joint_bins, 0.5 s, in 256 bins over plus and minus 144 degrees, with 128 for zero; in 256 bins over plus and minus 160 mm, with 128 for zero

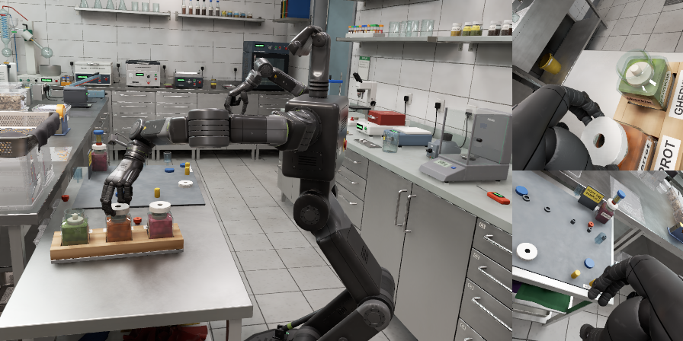R joints 84 80 -52 119 -92 84 -155, 398 -337 303, 0 0 -100, 97 25 0, 30, tips 15 25 125, 24 69 126, 6 69 125, -10 40 66, -21 39 60. L joints 108 65 -117 100 63 -96 119, 450 471 132, 0 0 -100, -11 -99 0, 51, tips 15 -13 124, 24 -80 125, 6 -79 125, -10 -40 64, -22 -39 58. Torso joints 332. Base. Camera -257 1510 585, 28 -92 -26, -95 -30 5

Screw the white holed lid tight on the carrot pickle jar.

128 128 128 128 128 128 128 80 128 128 128 128 128 128 128 128 128 128 128 128 128 128 128 131 141 127 136 121 151 91 94 128 122 125 128 134 126 128 133 126 128 128 124 128 128 126 128 128 128 128
